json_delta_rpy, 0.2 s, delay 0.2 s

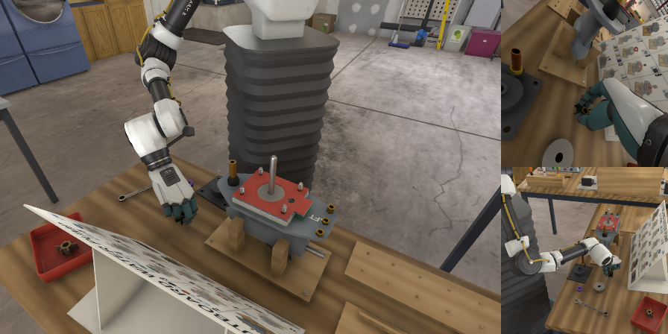R 364 -390 42, 0 0 -100, 92 40 0, 13, tips 15 31 124, 23 57 125, 6 60 126, -10 41 62, -21 40 56. Base. Camera 873 -385 562, -75 25 -61, 30 95 1

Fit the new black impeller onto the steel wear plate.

{"arm": {"position": {"x": 3.7, "y": 0.2, "z": 6.6}, "rotation": {"roll": -0.2, "pitch": 0.2, "yaw": -0.7}, "grip": 0.10, "thumb": {"thumb_x": 0.1, "thumb_y": 1.0, "thumb_z": 0.3}}}
